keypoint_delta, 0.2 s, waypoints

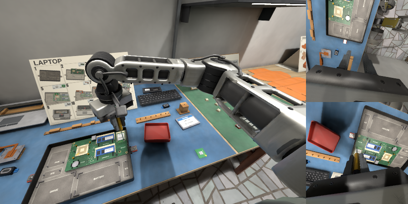R -119 311 256, 0 100 0, -69 0 -73, 16. L -350 229 67, 0 100 0, 30 0 -95, 37. Base. Head -17 39. Camera 424, 0 63 78, 100 0 0

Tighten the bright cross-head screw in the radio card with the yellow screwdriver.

R500502500494500480506500520 L500501500 B500500500
